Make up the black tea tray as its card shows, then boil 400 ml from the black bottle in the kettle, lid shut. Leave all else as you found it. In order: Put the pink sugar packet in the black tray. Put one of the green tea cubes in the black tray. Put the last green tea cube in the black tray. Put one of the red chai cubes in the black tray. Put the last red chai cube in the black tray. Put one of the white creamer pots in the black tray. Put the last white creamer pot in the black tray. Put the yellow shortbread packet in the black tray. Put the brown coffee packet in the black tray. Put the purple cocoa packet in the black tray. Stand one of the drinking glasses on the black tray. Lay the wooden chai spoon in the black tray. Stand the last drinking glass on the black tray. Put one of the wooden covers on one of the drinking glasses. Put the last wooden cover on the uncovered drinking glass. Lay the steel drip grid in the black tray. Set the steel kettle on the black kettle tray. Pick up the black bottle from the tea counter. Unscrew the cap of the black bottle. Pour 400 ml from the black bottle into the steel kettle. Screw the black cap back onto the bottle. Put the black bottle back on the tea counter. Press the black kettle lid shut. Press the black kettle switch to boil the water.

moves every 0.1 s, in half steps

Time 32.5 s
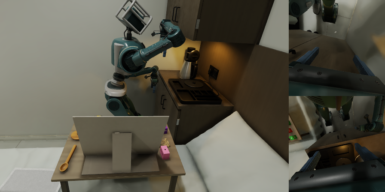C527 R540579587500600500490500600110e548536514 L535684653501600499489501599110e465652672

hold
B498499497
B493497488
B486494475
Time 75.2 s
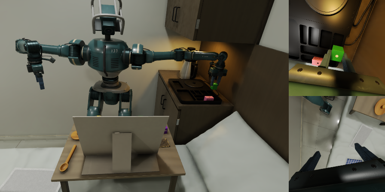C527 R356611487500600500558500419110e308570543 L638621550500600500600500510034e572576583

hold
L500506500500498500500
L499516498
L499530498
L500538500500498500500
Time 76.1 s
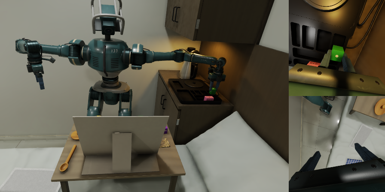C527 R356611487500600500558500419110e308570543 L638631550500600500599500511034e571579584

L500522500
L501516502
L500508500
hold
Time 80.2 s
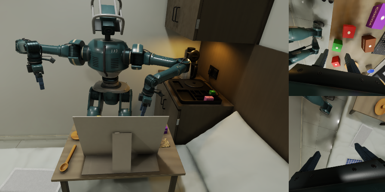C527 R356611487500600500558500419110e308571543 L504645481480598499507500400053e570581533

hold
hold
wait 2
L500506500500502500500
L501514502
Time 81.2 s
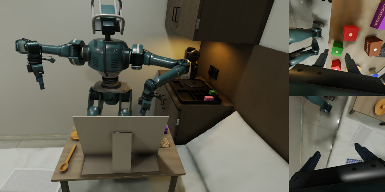C527 R356611487500600500558500419110e309571543 L504651481479598499506500400053e569583532

L501530502
L500520500
hold
hold
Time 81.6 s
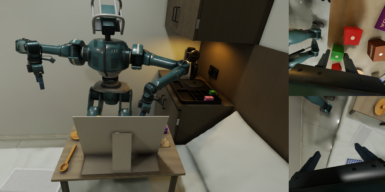C527 R356611487500600500558500419110e309571543 L504657481479598499505500400043e569585531

hold
L500500500500500500491
hold
L500500500
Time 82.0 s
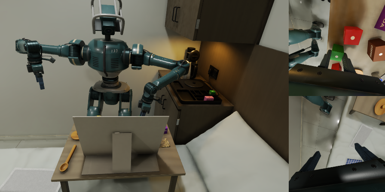C527 R356611487500600500558500419110e309571543 L504656481479598499505500400034e569585531

hold
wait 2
L500484500
L502466499
L513444503500504500500
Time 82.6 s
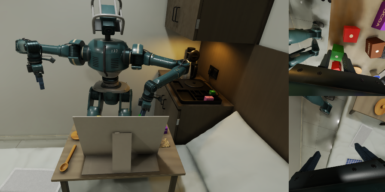C527 R356611487500600500558500419110e309571543 L504652481479598499505500400034e569584532

L530430511500508500500
L562432523500518500500
L592444534500526500500
L612454541502532501500
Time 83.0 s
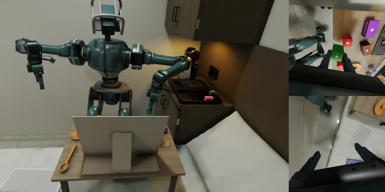C527 R356611487500600500558500419110e309571543 L519638487479598502490500401034e573581544

L621456545502534501500
L623460550502538499500
L624462556500540500500
L622464563501540502500e497506582
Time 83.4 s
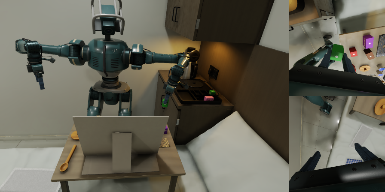C527 R356611487500600500558500419110e308571543 L545630498480598507464499407034e575580564

Re498504501 L620464570502542501500e493510576
L612468572502542499500e491510567
L603474570500540500500e490496558
L584482561502532499500e491488546
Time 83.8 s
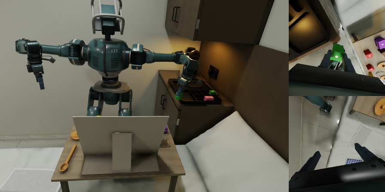C527 R356611487500600500558500419110e308571542 L567624513483598512439499421034e573581579

Re500500500 L562486548502526499500e492476533
L549490537501520498500e492474525
L546490535502518499500e492470523
Re501494502 L564486547500524500500e487458530
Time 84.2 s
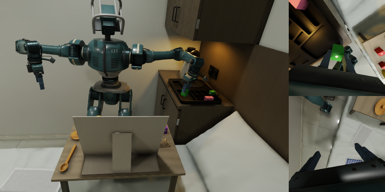C527 R356611487500600500558500419110e308571542 L578622521485598516427500431034e571576585

L585484565500534500500e482442534
L603482576500538500500e478428528
L612482580500540500500e482444519
L616486579500540500500e490476511
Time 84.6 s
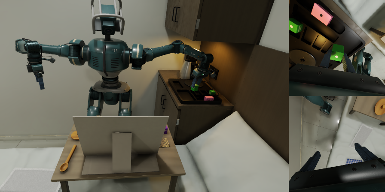C527 R356611487500600500558500419110e309570543 L600618537490598518412500453034e567563591

L618490579500540500500e499498502
L621496576500538500500
L618498572502536499500
L612502566502532499500
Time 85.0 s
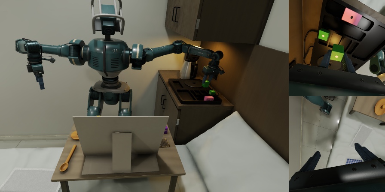C527 R356611487500600500558500419110e308570543 L625617553495598520403500478034e568563589

L597506555502528499500
L567514536500520500500
L536520519500512500500
L516516506
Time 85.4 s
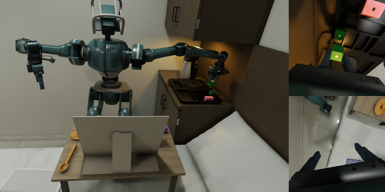C527 R356611487500600500558500419110e308570543 L637620560498598521401500490034e571566582

hold
hold
hold
hold
L499508498
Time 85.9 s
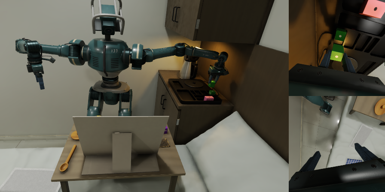C527 R356611487500600500558500419110e309570543 L637620560498598521401500490034e571566581

L497516497
L497532497500498500500
L499542496
L499546498
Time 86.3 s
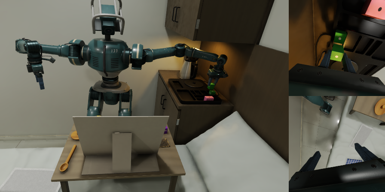C527 R356611487500600500558500419110e309570543 L637625559498598521401500489034e571568581

L500540500
L500534500
L500528500e502512499
L500522500e502510499
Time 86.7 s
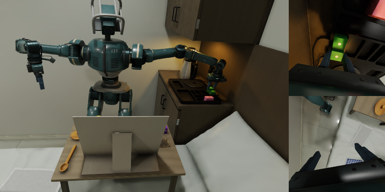C527 R356611487500600500558500419110e309570543 L637634559498598521401500489034e572570581

L500518500e502510499
hold
hold
hold
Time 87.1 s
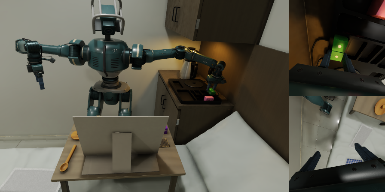C527 R356611487500600500558500419110e309570543 L637636559498598521401500489034e572571581

L500500500500500500506
hold
hold
hold
L500492500
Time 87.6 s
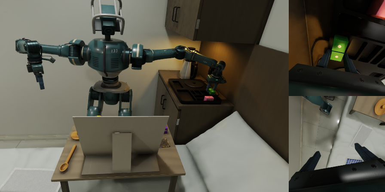C527 R356611487500600500558500419110e309570543 L637636559498598521401500489040e572571581

L500480500
L497468497500502500500
L490462494500504500500
L475468482500508500500
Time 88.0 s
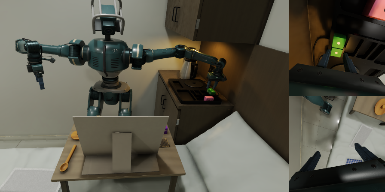C527 R356611487500600500558500419110e309570543 L636630558498598521400500490040e571569582

L452484465498516501500
L426498447496526501500
L408502433494534502500e483492544
L397504424492538502512
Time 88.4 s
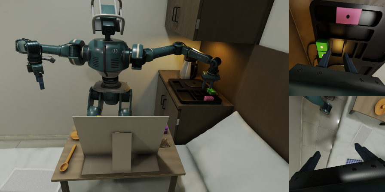C527 R356611487500600500558500419110e309570543 L622628548502598519400500508040e568565590

L394506418493540504500
L395506416495542503500
L396508411495542503500
L401510412493540506500e512514476
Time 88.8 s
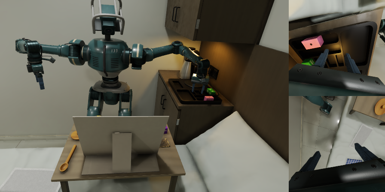C527 R356611487500600500558500419110e309570543 L600629531506599514407501537052e567565592

L407512415493540506500e516518467
L425510427495534505500e516518467
L444508444497524503500
L458506459499518502500
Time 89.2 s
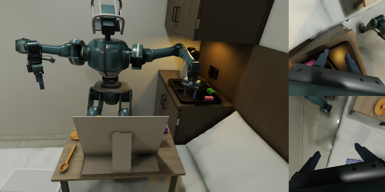C527 R356611486500600500558500419110e309570543 L585631517506599509418500557052e570568585

L461508463499518502500
L451508455497522503500
L430512438495530505500
L410516426495536505500
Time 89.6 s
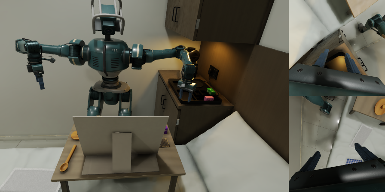C527 R356611487500600500558500419110e309570543 L573632506505600506429499571052e573571577

L399518421497538505500
L391520425497536505500
L387522430497536505500
L382524436497534505500
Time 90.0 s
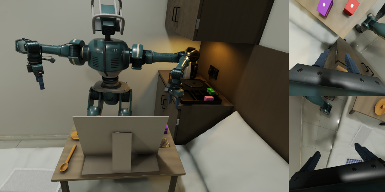C527 R356611487500600500558500419110e309570543 L554636492504600503448499585052e575578559

L380524443497532505500
L385526449497530505500
L398526457497526505500e475536413
L421528467499520502500e478524433
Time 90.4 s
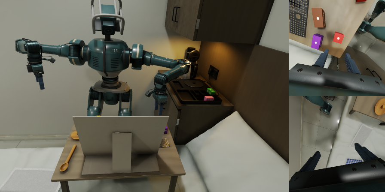C527 R356611487500600500558500419110e309570543 L527642479501600501471499596052e571587539

L453526479499512502500
L479518491
L495508497
L500502500
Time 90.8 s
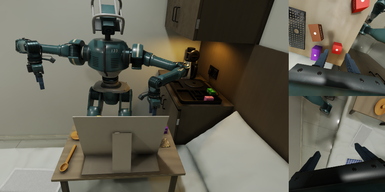C527 R356611487500600500558500419110e309570543 L520646476500600500476500597052e569589533

hold
hold
hold
L500506500
L500514500
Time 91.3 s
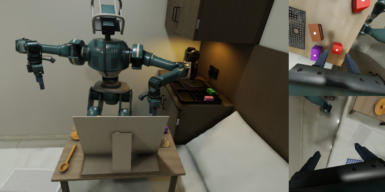C527 R356611487500600500558500419110e308570543 L520646476500600500476500597052e569589533

L501526502500502500500
L501536502
L501540502
L500538500499500498491
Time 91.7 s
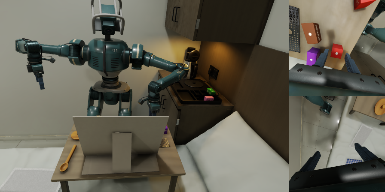C527 R356611487500600500558500419110e308570543 L520654476500600500477500597052e569591533

L500528500
L501520502
hold
hold
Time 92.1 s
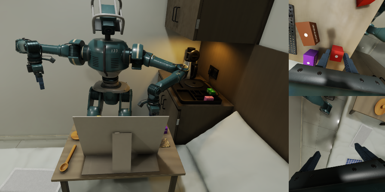C527 R356611487500600500558500419110e308570543 L520657477501600500477500597043e569592533

hold
L499500498498502501490
hold
L500500500500500500500
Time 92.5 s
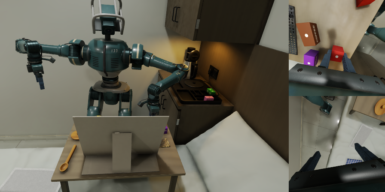C527 R356611487500600500558500419110e308570543 L520657476500600500477501597034e569592533

hold
hold
hold
L500486500
L502470499
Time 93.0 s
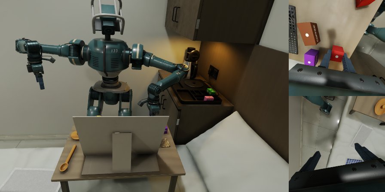C527 R356611487500600500558500419110e308570543 L521655476500600500477500597034e569592533

L511446503
L523430508
L553430519501502502500
L580442531
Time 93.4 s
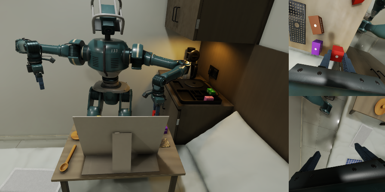C527 R356611486500600500558500419110e308570543 L528642479500600500478500598034e571587539

L601450540502502499500
L611452545502504499500
L613456553
L613458559500504500500
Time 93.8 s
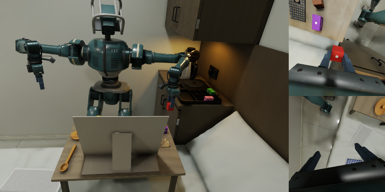C527 R356611487500600500558500419110e308570543 L551632490500600500480500598034e575578558

L607462567500504500500e495468599
L602466573500504500500e489478592
L587472570e485482578
L570478560502504499500e485478560
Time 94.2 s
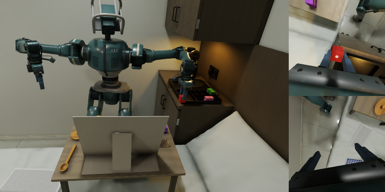C527 R356611487500600500558500419110e308570543 L571626504500600499483501598034e573572578

L549486543e488486540
L536490534
L538490535500500500500
L550486547500502500500
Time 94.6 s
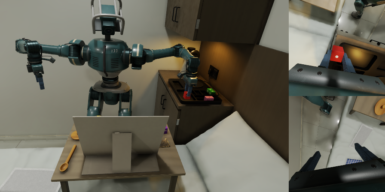C527 R356611487500600500558500419110e308570543 L580623512500600500484500599034e570569586

L571484564500504500500
L587482579
L596484582500502500500e482498540
L600488581502504499500e487502528
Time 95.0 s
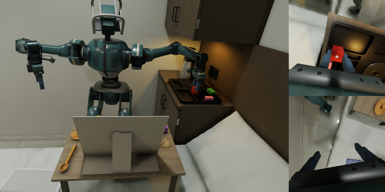C527 R356611487500600500558500419110e309570543 L598620528500600499487501599034e565567596

L606494580502504499500e493502514
L605496576502504499500e499502502
L596500568500504500500
L583506557
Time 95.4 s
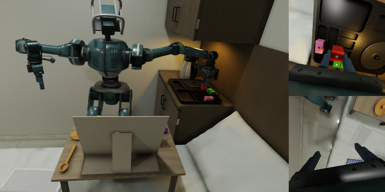C527 R356611487500600500558500419110e308570543 L619619544500600499489501599034e565568597

L557512537
L532518519
L512512505
hold
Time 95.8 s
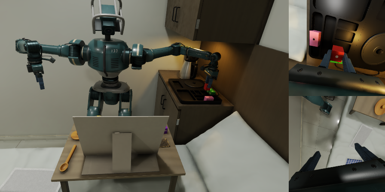C527 R356611487500600500558500419110e308570543 L625622548500600499490501599034e566569595

hold
hold
hold
L500508500500502500500
L500516500
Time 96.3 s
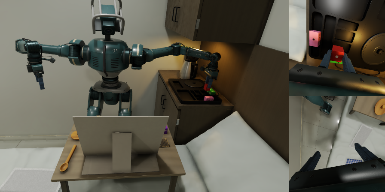C527 R356611487500600500558500419110e309570543 L625623548500600500490501600034e566569595

L500530500
L500540500
L500542500
L500538500
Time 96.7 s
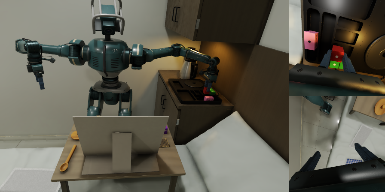C527 R356611487500600500558500419110e309570543 L625631548500600500490500600034e566570595

L498532501
L498526501
L500520500e502512499
L500516500
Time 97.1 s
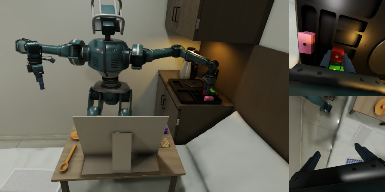C527 R356611487500600500558500419110e309570543 L625636548500600499490501600034e567572595

hold
L500506500
hold
hold
L502502499
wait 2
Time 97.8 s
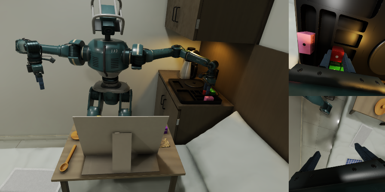C527 R356611487500600500558500419110e309571543 L625636548500600499490501600034e567572595

hold
L500500500
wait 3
L500500500500500500506
hold
hold
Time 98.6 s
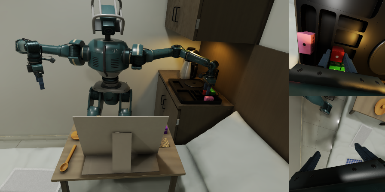C527 R356611487500600500558500419110e309571543 L625636548500600499490501600040e567572595

hold
L500498500
L500486500
L499474498
L491466496
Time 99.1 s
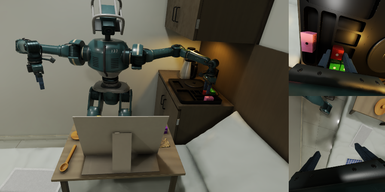C527 R356611487500600500558500419110e309571543 L625633547500600499490501600040e567572595

L479466489500498500500
L450478474500494500500
L423492458500490500500e486494524
L399500446500488500500e487496522
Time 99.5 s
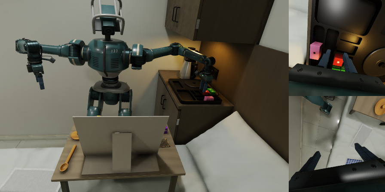C527 R356611487500600500558500419110e309571543 L613629541501600500485500599040e564569598

L384502435500486500513e491496515
L378502431500486500500
L379504424498486501500
L386506418498486501500
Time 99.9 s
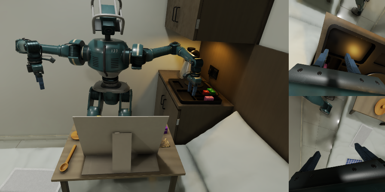C527 R356611487500600500558500419110e309570543 L588629526501600500475501597053e564568599

L388508413501486502500e528510447
L392508411501486502500e533516429
L396508411500486500500e533518421
L413508421498488501500e527520423
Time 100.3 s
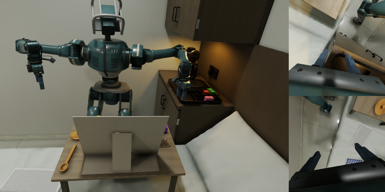C527 R356611487500600500558500419110e309570543 L568631510501600500467500594053e570570585

L429508434498490501500
L450506451498492501500
L459506461500494500500
L451506455500492500500
